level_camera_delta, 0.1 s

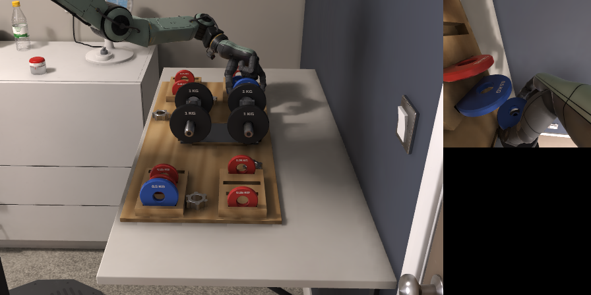R 83 646 1565, 9 69 -72, 99 -15 -2, 54, tips 21 5 149, 20 104 150, 8 54 76, -14 52 67. Base. Camera 738, 0 48 88, 100 -1 0

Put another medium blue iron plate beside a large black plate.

R499499496500500500485t500532497i503469496m500500500r500499500 B500500500
